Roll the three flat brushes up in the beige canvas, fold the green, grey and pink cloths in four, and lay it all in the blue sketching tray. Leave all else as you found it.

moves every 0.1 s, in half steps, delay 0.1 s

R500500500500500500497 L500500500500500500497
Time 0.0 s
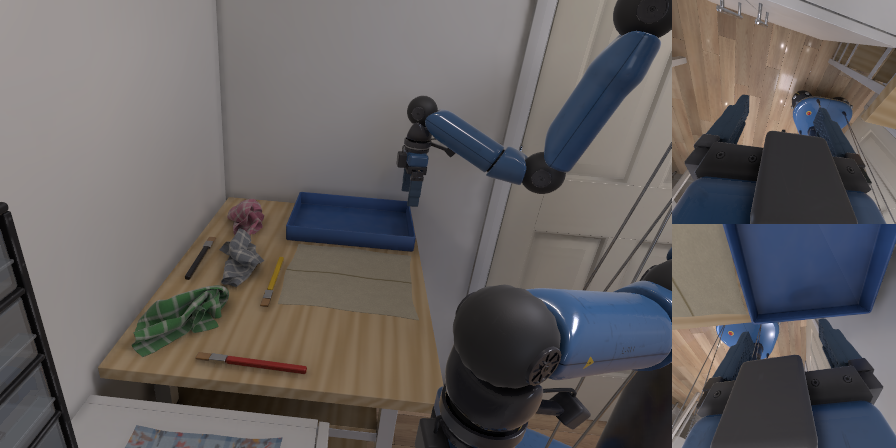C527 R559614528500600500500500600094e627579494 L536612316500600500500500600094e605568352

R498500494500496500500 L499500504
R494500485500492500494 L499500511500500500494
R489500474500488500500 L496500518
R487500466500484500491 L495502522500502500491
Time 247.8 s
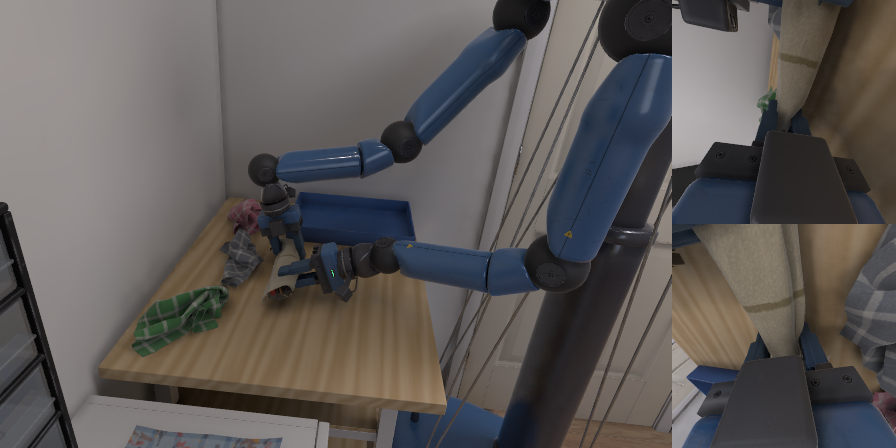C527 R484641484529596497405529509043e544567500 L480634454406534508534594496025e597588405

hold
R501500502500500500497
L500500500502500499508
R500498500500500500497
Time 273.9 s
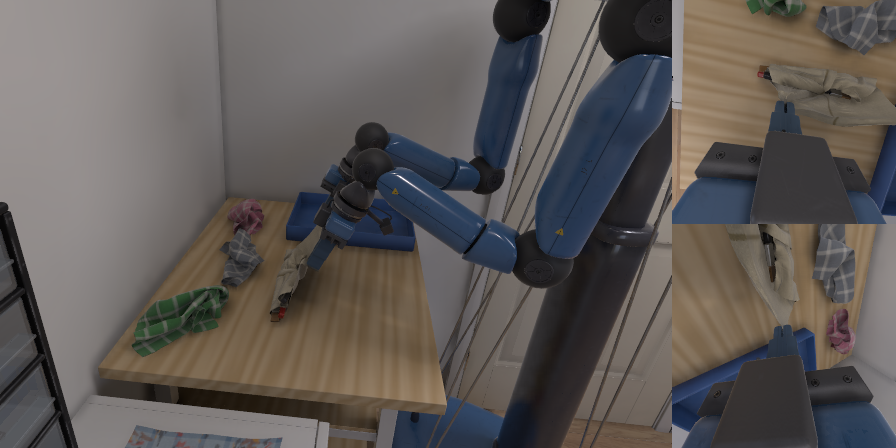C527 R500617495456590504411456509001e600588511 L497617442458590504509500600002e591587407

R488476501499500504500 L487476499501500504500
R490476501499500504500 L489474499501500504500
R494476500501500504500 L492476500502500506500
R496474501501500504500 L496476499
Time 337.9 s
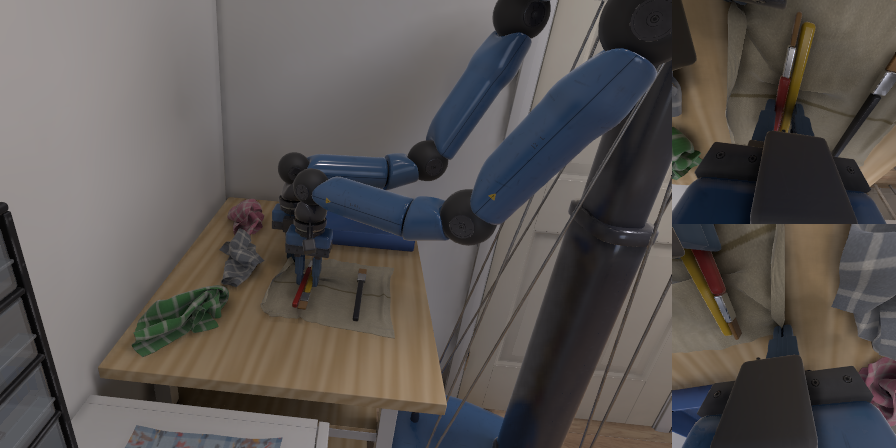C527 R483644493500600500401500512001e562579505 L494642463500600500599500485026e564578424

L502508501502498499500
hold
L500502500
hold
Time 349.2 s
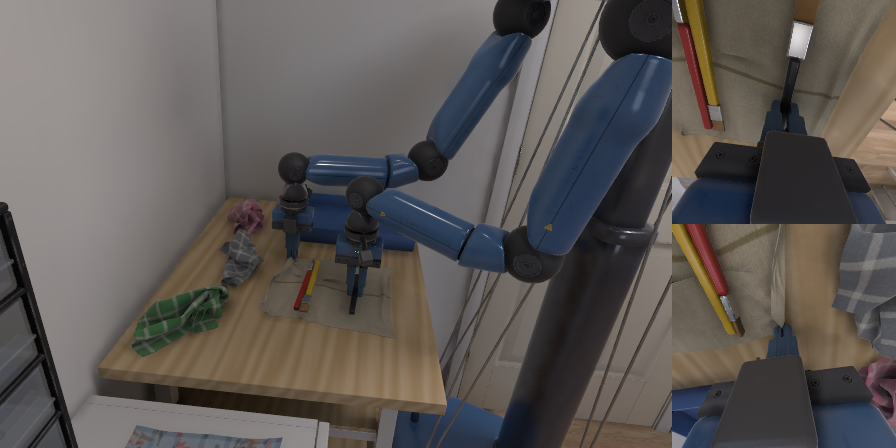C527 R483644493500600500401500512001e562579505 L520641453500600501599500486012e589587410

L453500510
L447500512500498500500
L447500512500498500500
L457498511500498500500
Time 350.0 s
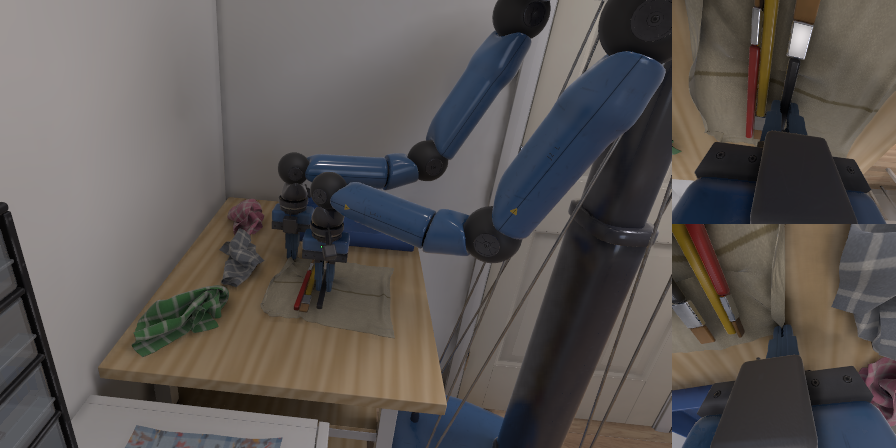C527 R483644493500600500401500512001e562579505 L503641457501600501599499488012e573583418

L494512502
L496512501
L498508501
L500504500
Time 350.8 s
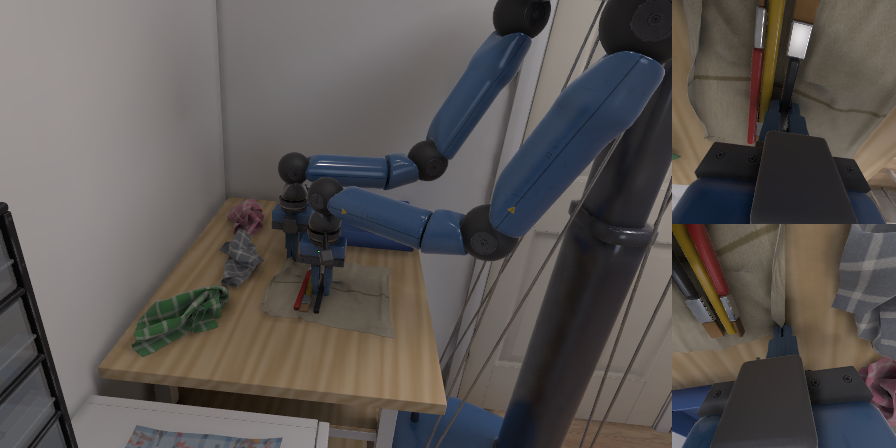C527 R483644493500600500401500512001e562579505 L502644457501600501599499488021e572582418

L504498499
L504488499
L503478497
L503470497
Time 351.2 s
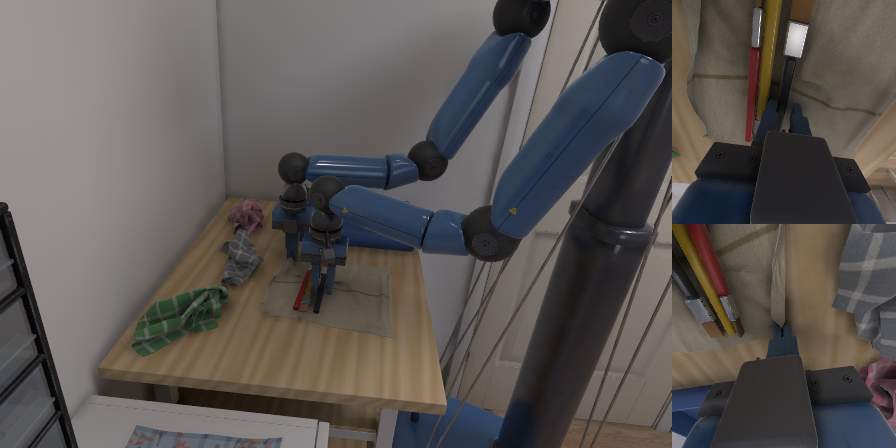C527 R483644493500600500401500512001e562579505 L503642457501600501599499488021e573582418

L502470493500500500496
L500478484
L496486468
L493492450
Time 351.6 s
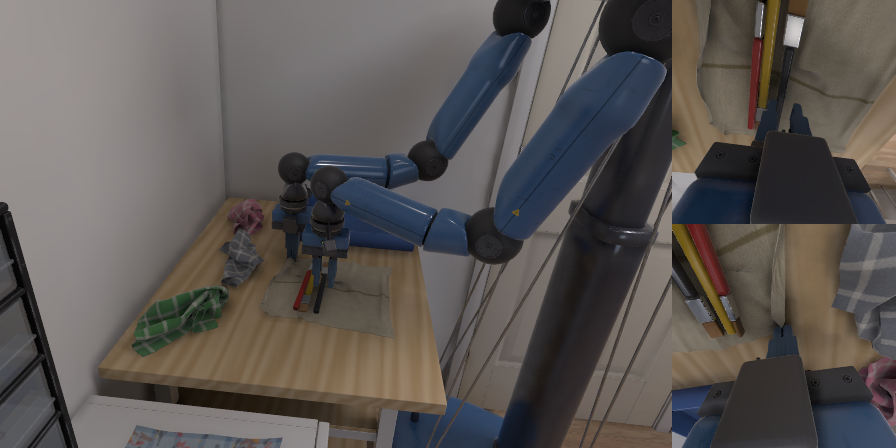C527 R483644493500600500401500512001e562579505 L503637454501600501599500488021e574583417

L491494436498498501497
L491496434
L491500440500500500497
L491514451
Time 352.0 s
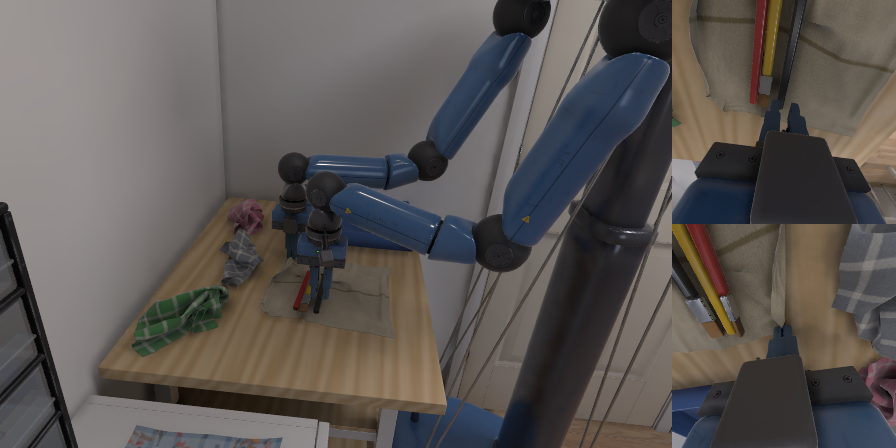C527 R483644493500600500401500512001e562579505 L501636441500600500599500489012e575584413

L490526463
L494520479
hold
hold
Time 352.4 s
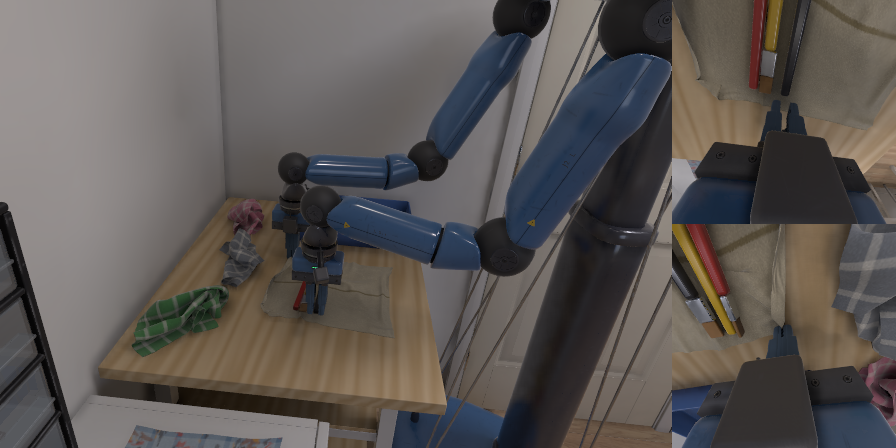C527 R483644493500600500401500512001e562579505 L500640434501600501599499489012e576584410

L500498500500500500503
L500500500
L501506498
L500514494
L502518491500500500495
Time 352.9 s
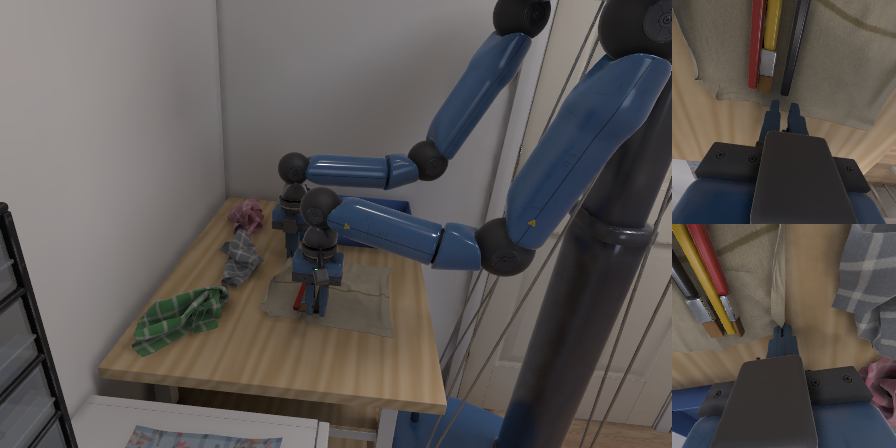C527 R483644493500600500401500512001e562579505 L500641433501600501599499489015e576584410

L502518493
L503514495
L502510499
L500508500
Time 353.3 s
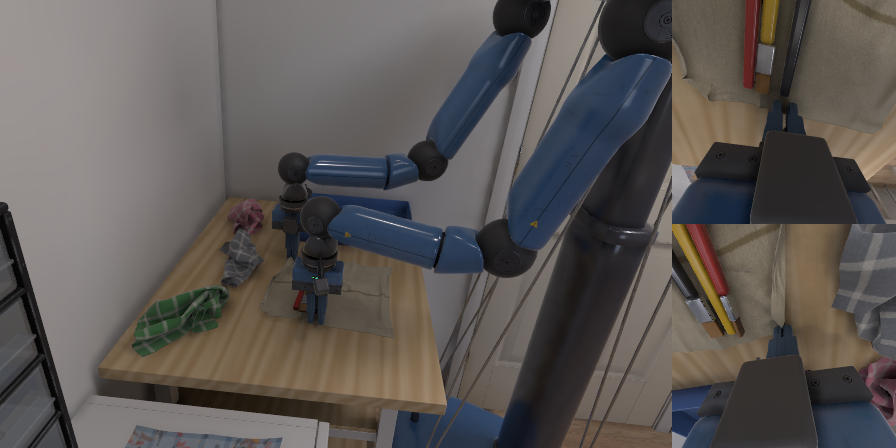C527 R483644493500600500401500512001e562579505 L500644432501600501599499489010e577585410

L500506500
hold
L501504496
L500504494
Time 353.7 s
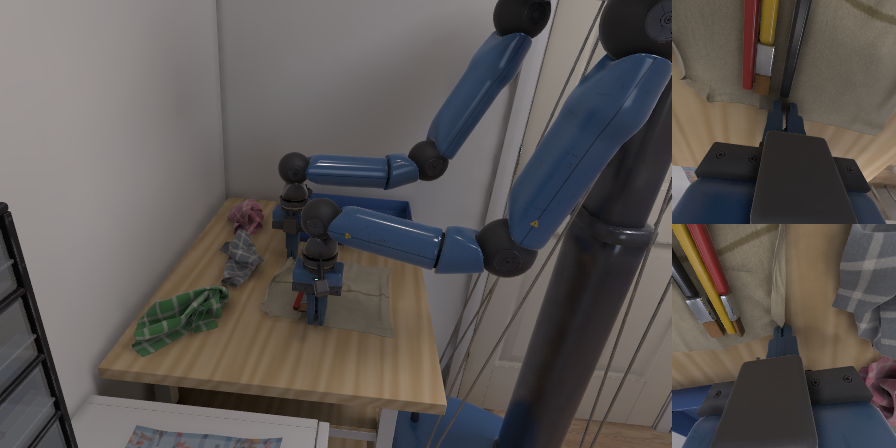C527 R483644493500600500401500512001e562579505 L500645432501600501599500489010e577585410

L501504489
L503504487
L502504485
L502504483
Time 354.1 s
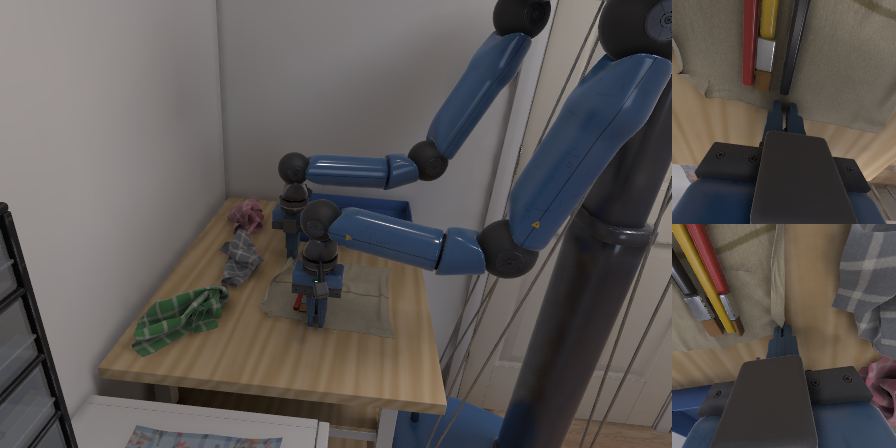C527 R483644493500600500401500512001e562579505 L500645430500600501599500489010e577585409

L502504483
L502504483
L502504483
L502504485
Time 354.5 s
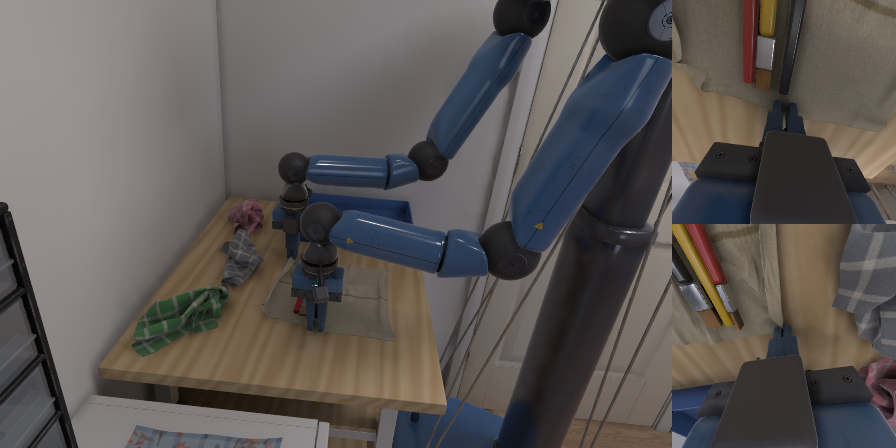C527 R483644493500600500401500512001e562579505 L500645427500600501599500489010e578585408

L503504487
L501504489
L502502491
L501492496
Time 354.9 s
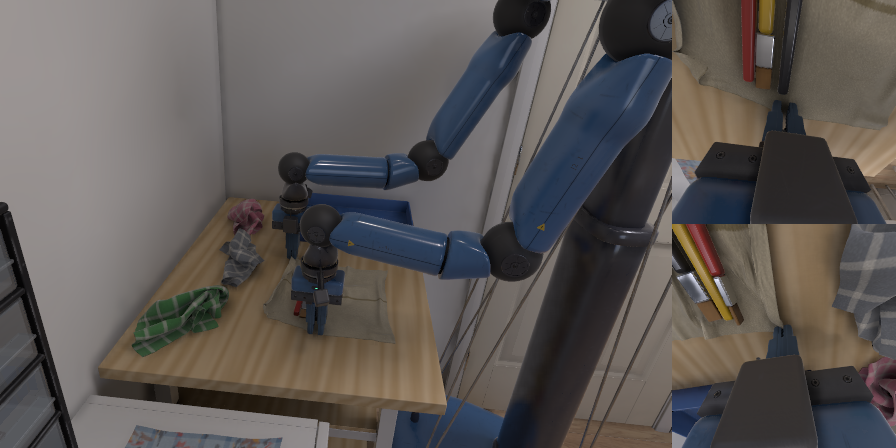C527 R483644493500600500401500512001e562579505 L500645425501600501599500489010e578585408

L501480498
L500472500
L498470501498500501505
L486476508
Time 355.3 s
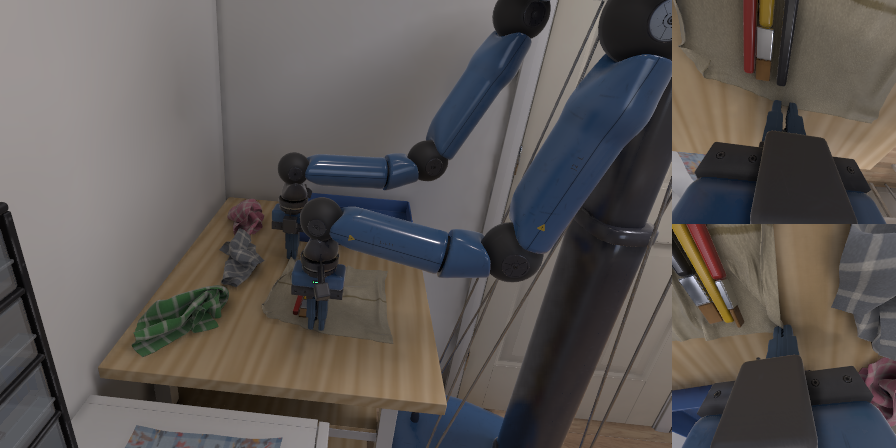C527 R483644493500600500401500512001e562579505 L501641424501600501599499489010e578585408

L472486518500500500509
L452492529
L435492538500500500513
L430492541
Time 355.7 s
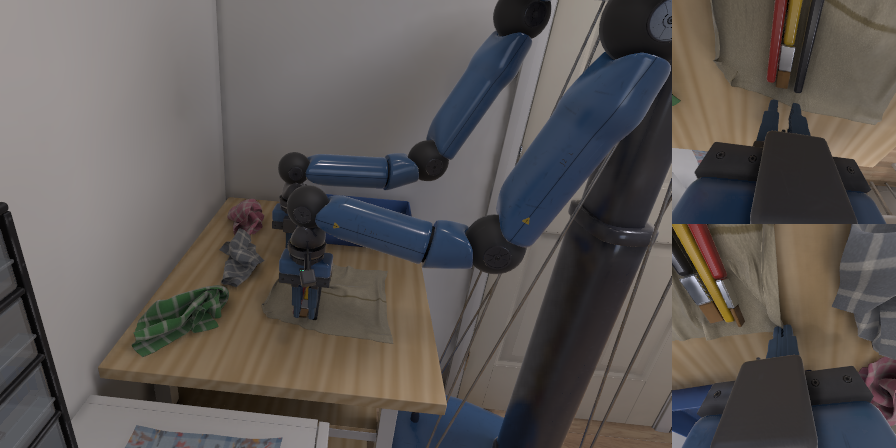C527 R483643493500600500401500512001e562579505 L492638429501600500599499489023e572583410

L432494541500500500504
L447496533
L462496522
L482498509
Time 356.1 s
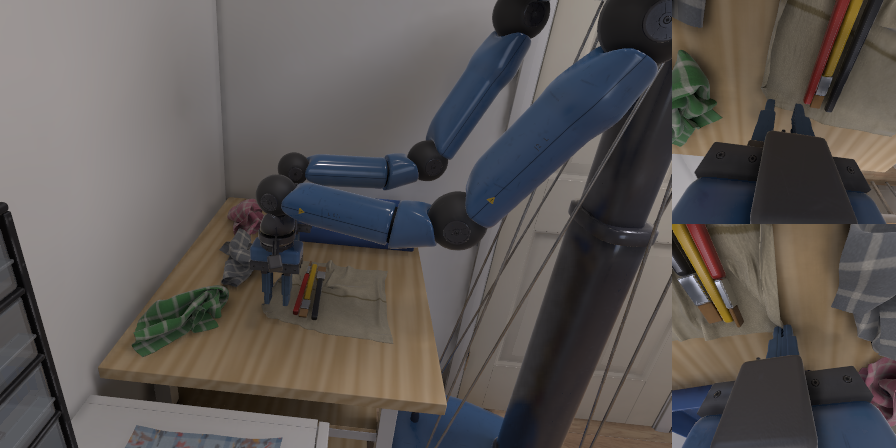C527 R483644493500600500401500512001e562579505 L479637437501600500599499489027e556576415

hold
hold
hold
hold
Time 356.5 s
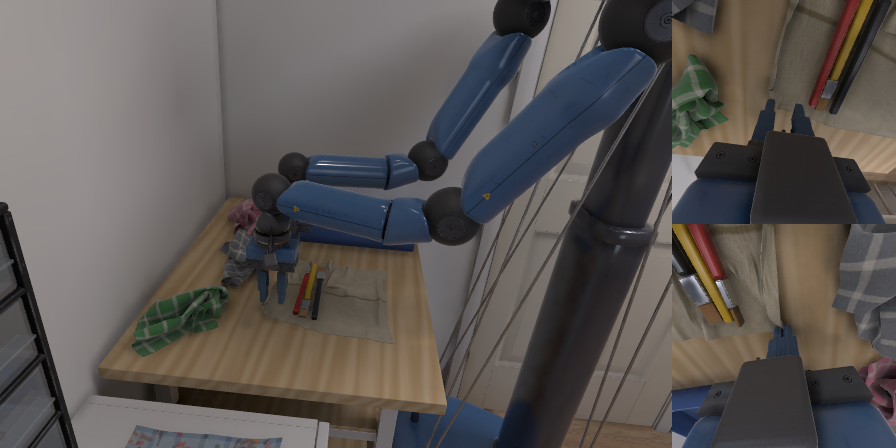C527 R483644493500600500401500512001e562579505 L478637437501600500599499489027e554574416

hold
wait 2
L493506512500502500497
L486514524500504500500
L484518527501504502500
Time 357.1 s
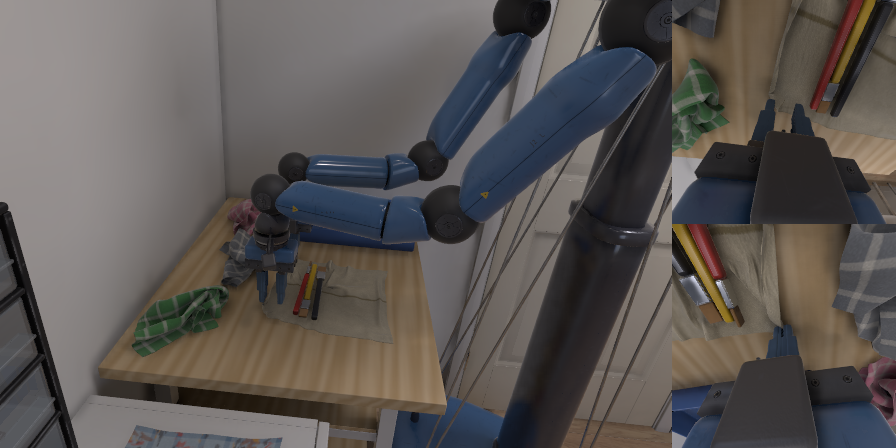C527 R483644493500600500401500512001e562579505 L476638439501600500599499488027e553574416

L487520522501504502500
L493518512
L499514504
L500512500
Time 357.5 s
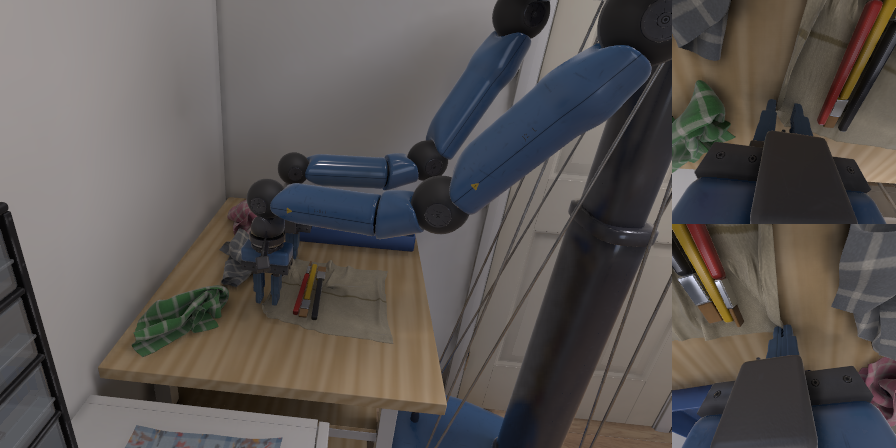C527 R483644493500600500401500512001e562579505 L474642443500600500599500486024e549571419

L500512500
L500510500
L500506500
hold
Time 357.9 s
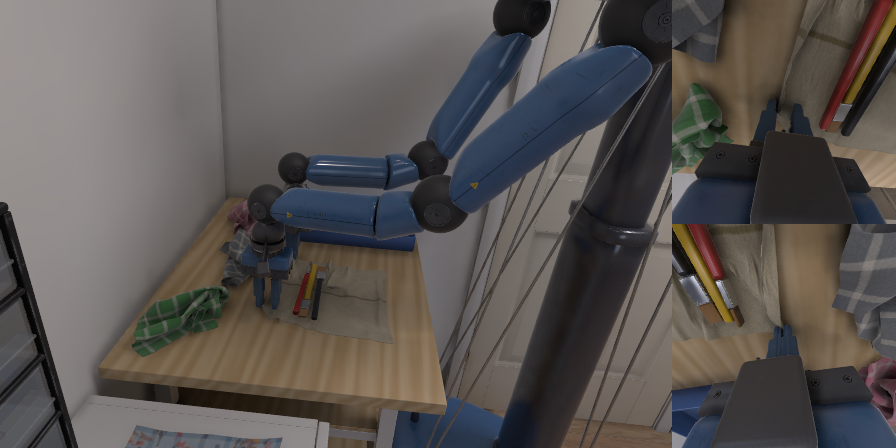C527 R483644493500600500401500512001e562579505 L474644443500600500599500486024e549570419

L502500499499500498497
L500500500500500500508
hold
hold
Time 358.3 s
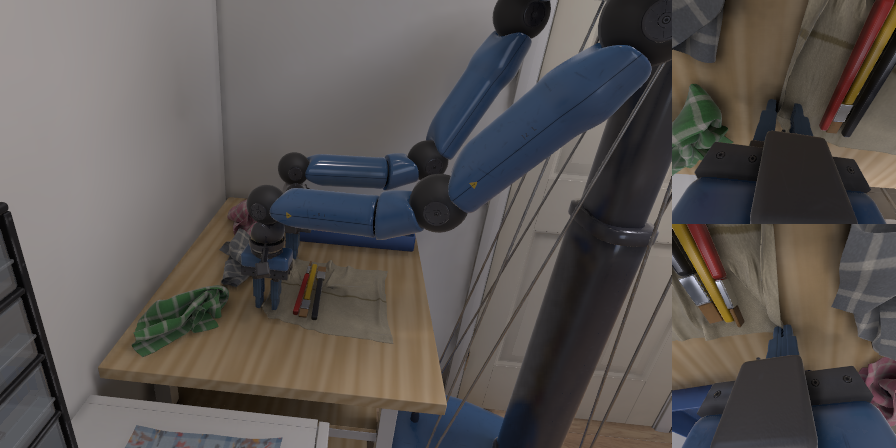C527 R483644493500600500401500512001e562579505 L474645443500600500599500486021e549570419

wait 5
L502502499
hold
hold
hold
L500500500500500500497
L502502501
L504502501500500500492
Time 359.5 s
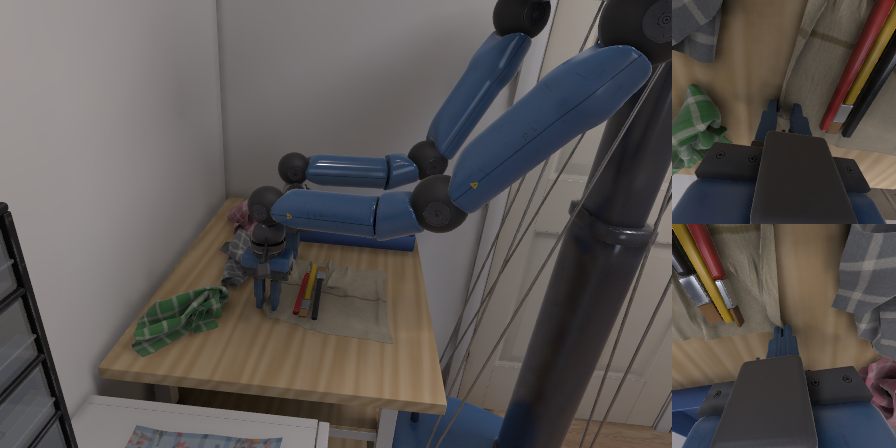C527 R483644493500600500401500512001e562579505 L474645443500600500599500486022e549570419

hold
L504502499500500500493
L504502499
L504502499500500500497
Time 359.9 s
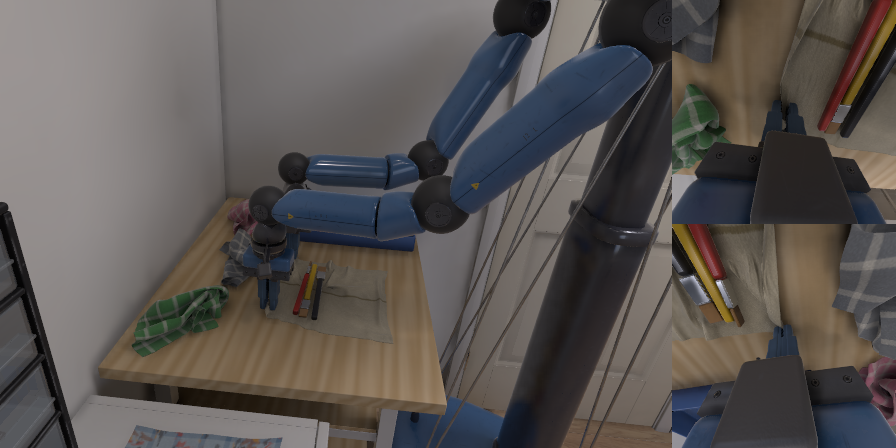C527 R483644493500600500401500512001e562579505 L475645443500600500599500486010e549571419

L506502498
L504500499500500500503
L504500499
L504502499500500500497
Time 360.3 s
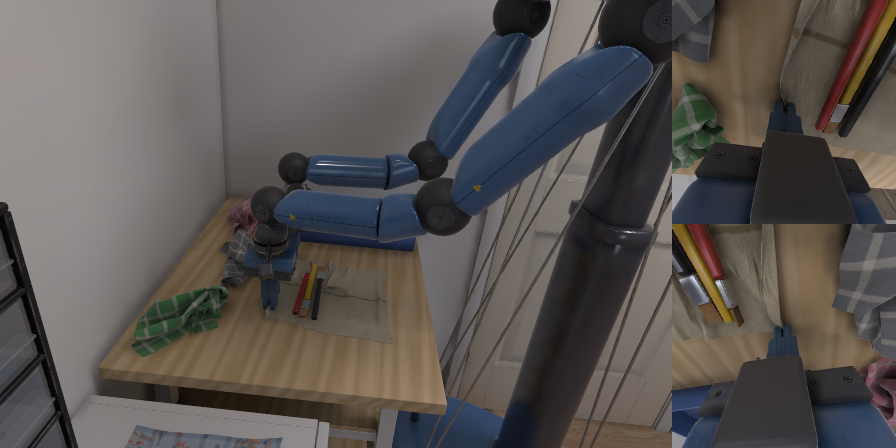C527 R483644493500600500401500512001e562579505 L476645443500600500599500486005e550572419

L504502501
L504502501
hold
hold
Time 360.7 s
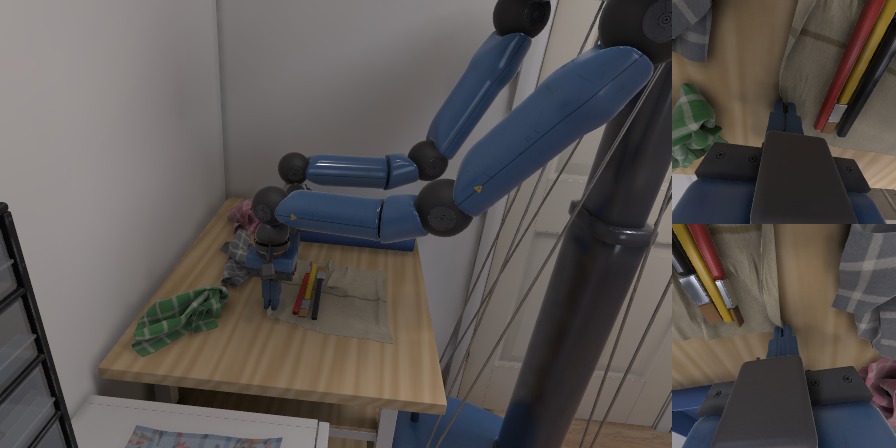C527 R483644493500600500401500512001e562579505 L476645443500600500599500486003e551572419

hold
hold
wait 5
R504492499 L504492499
R508484498 L510480497
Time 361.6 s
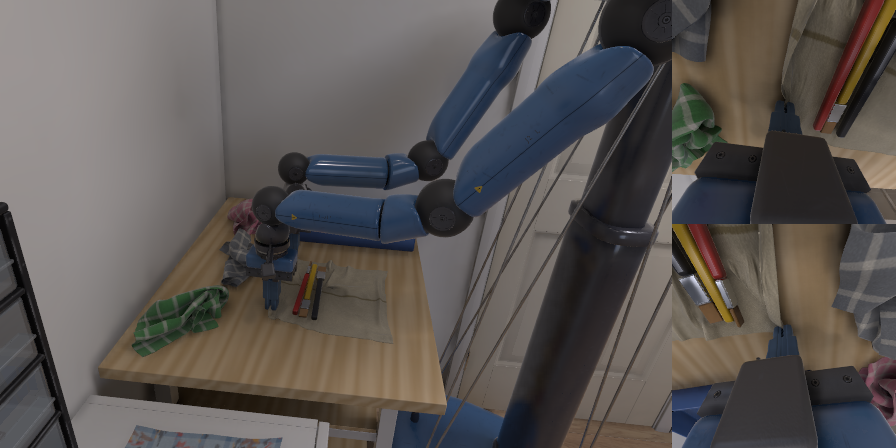C527 R483643493500600500401500512001e562579505 L476645443500600500599500486002e551572419

R514478496 L512470497500498500500
R515476496 L515468496
R519478495499500498500 L519472495499498498500
R519482495501500496500 L519478495501498496500
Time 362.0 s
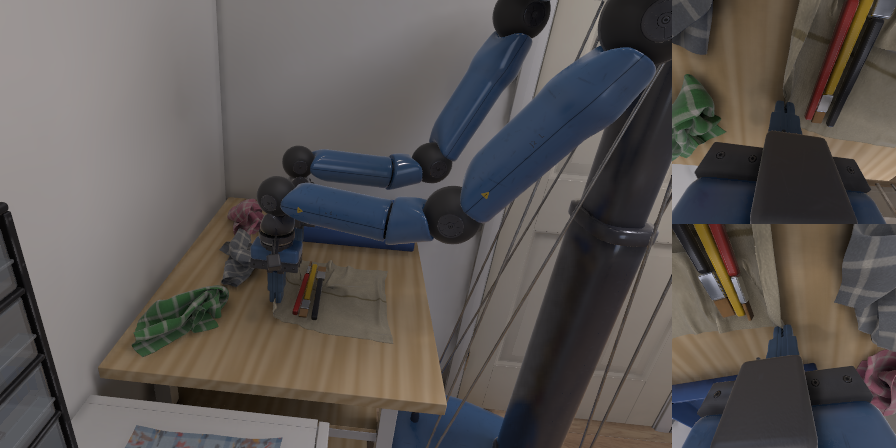C527 R486639492500600500401500512001e564580505 L479639442500600500599500487002e555574418

R519484495501500496500 L521482494501498496500
R521484494498500494500 L523484494498498494500
R525488493498498494500 L526488495498498494500
R526492495498498494500 L528492495498498494500
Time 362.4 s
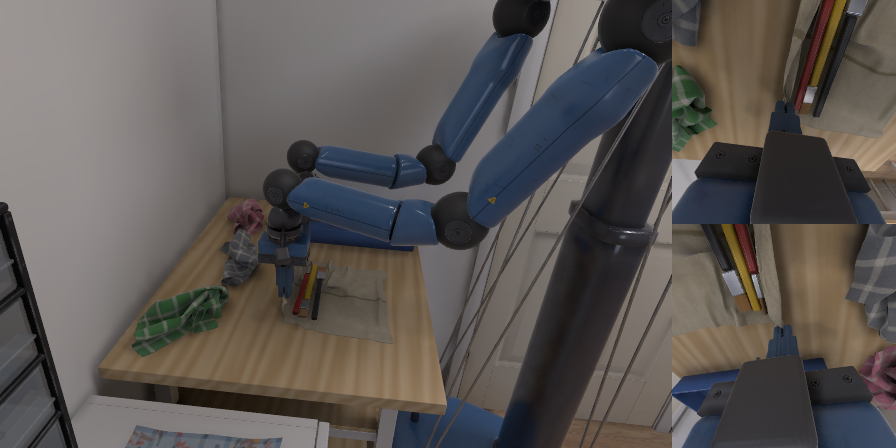C527 R490635491504600500401504512001e567581505 L484635441504600500599496488002e558576417

R524496496 L528496495
R522500496501500496500 L526502495499498496500
R524506496501498496500 L524506496
R524508496499498496500 L524506496501498496500
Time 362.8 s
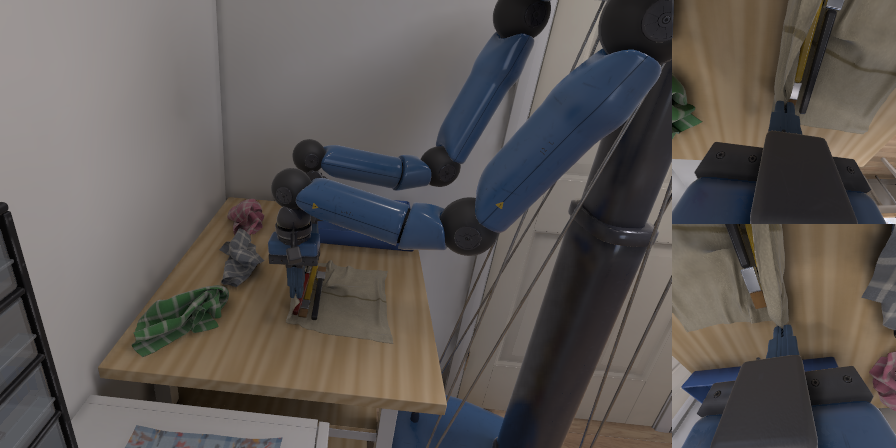C527 R496635490507600500401507511001e570582505 L490635440507600499599493490002e562578416

R524508496 L526508495
R522508496499498498500 L526508495
R524510496 L526510497499498498500
R524510496499498498500 L528512497
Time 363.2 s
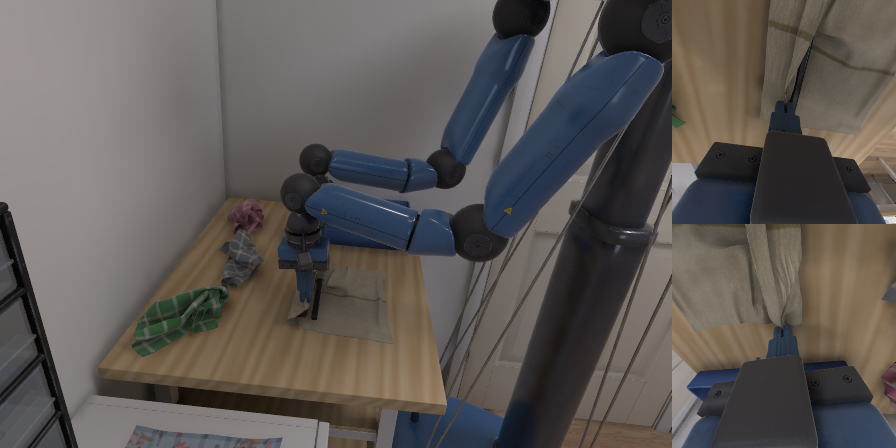C527 R501637489509600499401509509001e573584506 L496637439509600500599491491002e566580414

R524512496 L526512497500498500500
R522512496500498500500 L526512495500498500500
R520510497 L522508496
R518508497 L518508497
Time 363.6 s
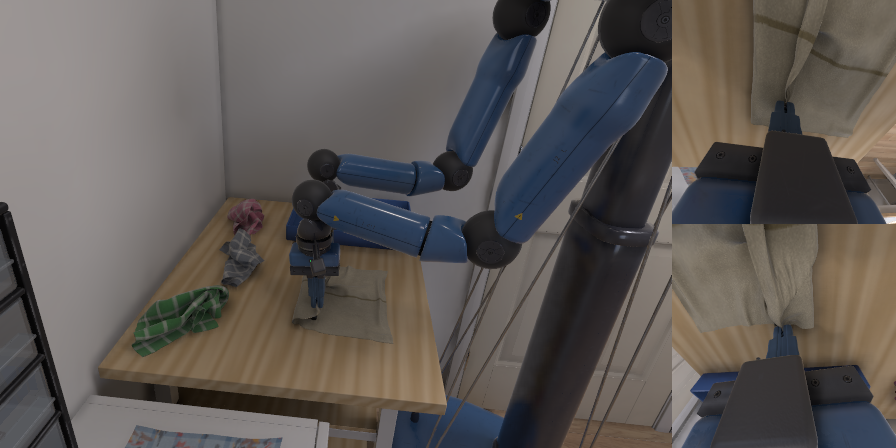C527 R506639489509600500401509508001e578585506 L501639438509600500599491492002e571583413

R514506498 L514506498
R510502499 L510504499
R506502500 L506502500
hold
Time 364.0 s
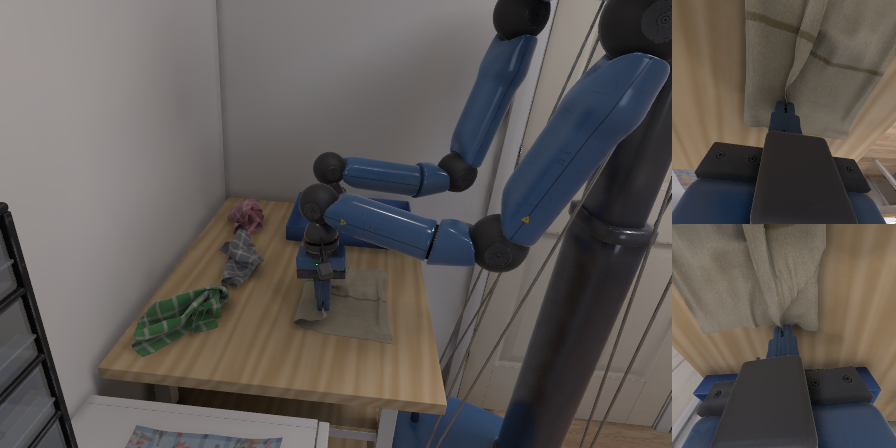C527 R509641488509600500401509508001e581586506 L504640438509600500599491492002e574584412

R500500500 L500500500
hold
hold
R500500500501500504510 L500500500501500504510
R500500500502500506509 L500500500500500506509
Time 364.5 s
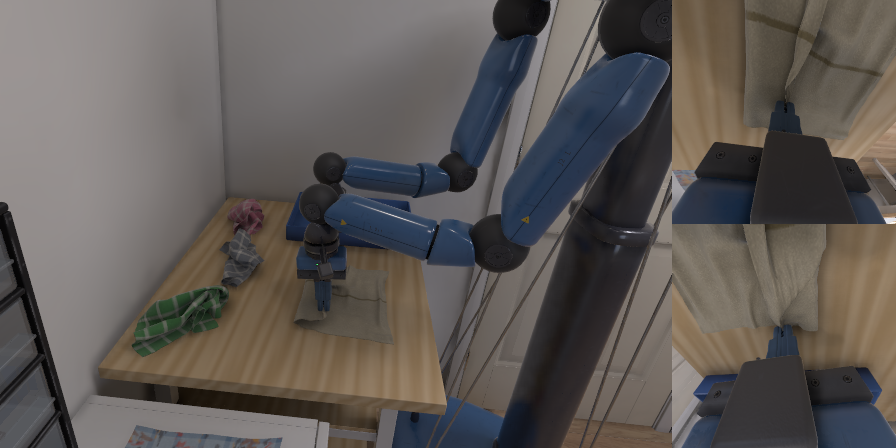C527 R509641488509600500401509508001e581586506 L504640438509600500599491492002e574584412

R502500501500500508500 L502500499500500508500
R502502501501500510514 L502500499501500510514
R502504501500498508500 L504500499500500508500
R504502499502498506500 L506502498502500506500
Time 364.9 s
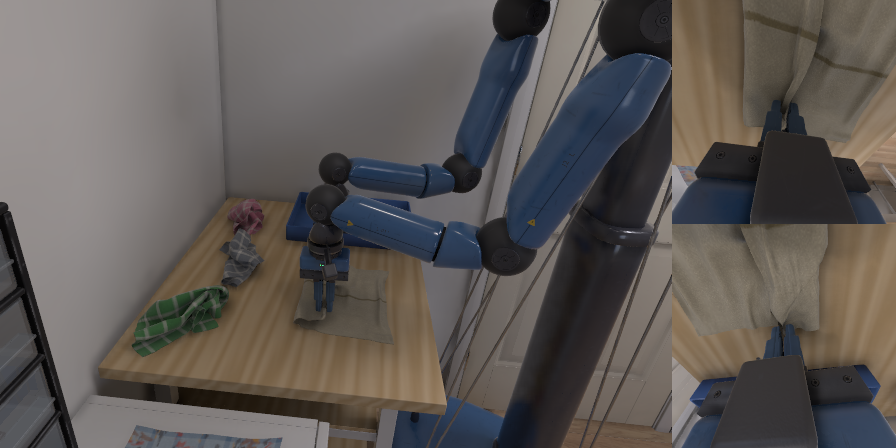C527 R509641489503600500400503508011e585586507 L504641438503600500600497492011e578585411

R508504500 L510504499
R514506498 L512504499
R518504497 L516504500
R518500497 L518502499
